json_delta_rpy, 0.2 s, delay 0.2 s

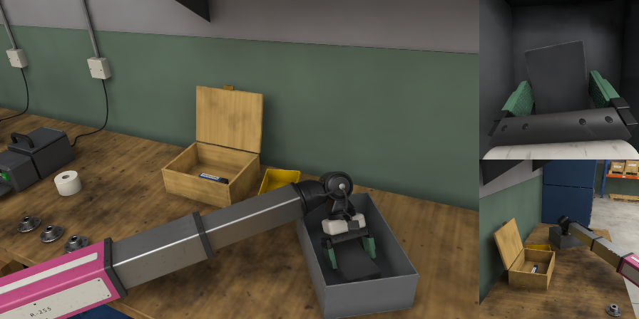R 674 605 32, 37 -38 -84, -72 -70 0, 94. Camera 853 -144 795, -46 72 -52, 87 49 -9

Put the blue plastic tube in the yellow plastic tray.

{"arm": {"position": {"x": 0.7, "y": 0.4, "z": 26.0}}}
